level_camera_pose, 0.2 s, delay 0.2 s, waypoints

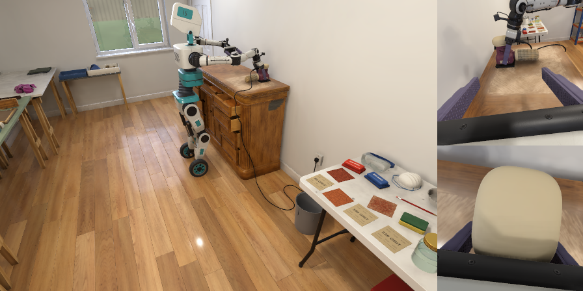R 391 692 2393, 34 93 15, 39 0 -92, 98. L 170 545 2698, 50 31 -81, -85 1 -52, 128. Base. Camera 1669, -2 52 86, 100 4 0
R598673848534593515539500408098 L542636925550531419415501448128 B500500500

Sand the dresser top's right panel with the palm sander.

R603679835531594513540500408088 L543637924550531419415501448128
